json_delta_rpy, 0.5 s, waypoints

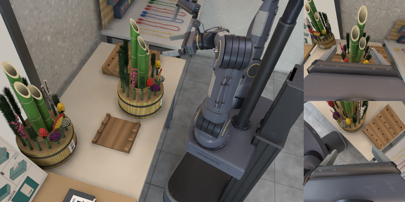R 428 -205 422, 13 28 -95, 91 -41 0, 110. L 372 18 447, 89 25 -37, 27 -96 0, 110. Base. Camera -61 873 1142, 34 -58 -74, -84 -54 3

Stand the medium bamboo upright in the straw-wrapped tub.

{"right": {"position": {"x": 0.2, "y": -0.5, "z": -0.1}}, "left": {"position": {"x": 0.1, "y": 0.3, "z": 2.2}, "rotation": {"roll": 0.1, "pitch": -0.2, "yaw": 0.1}}}
